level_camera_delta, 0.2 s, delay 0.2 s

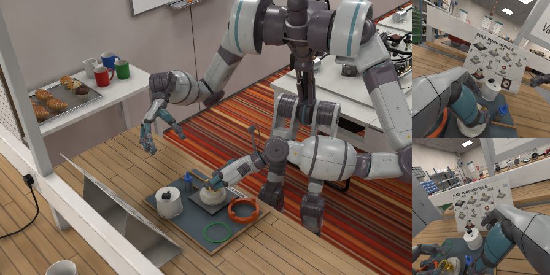R -213 984 1414, 46 64 -61, -80 -1 -60, 103, tips 21 -4 153, 30 120 154, 6 119 154. L -59 1066 1288, -68 60 42, 52 0 85, 23, tips 22 -28 153, 22 -89 154, 9 -54 91. Camera 1175, -4 57 82, 100 7 0

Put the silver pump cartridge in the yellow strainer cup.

R498500500500500500501t500500499i500500500m500500500 L441511532502519503505t499504501i500497501m500500502
